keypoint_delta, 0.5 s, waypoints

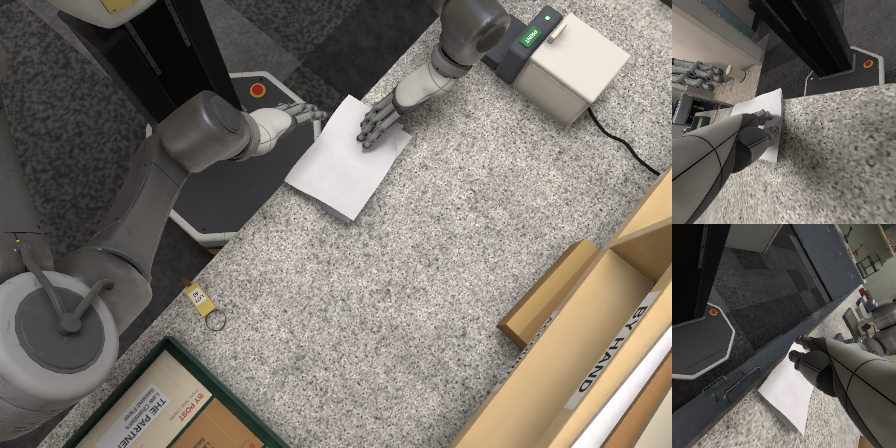R -102 845 295, 12 94 -33, 46 24 86, 39, tips 30 105 101, 29 155 104, 5 165 110, -19 156 105. L 155 935 406, 29 91 -29, 95 -25 17, 39, tips 30 -105 101, 29 -155 104, 4 -166 110, -19 -156 105. Camera 953, -1 97 23, 100 1 0

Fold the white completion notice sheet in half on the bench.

R551538550503501503499499495t500500500i500499500m500500500r500500500 L500500500505499501496501500t500501500i500500500m500500500
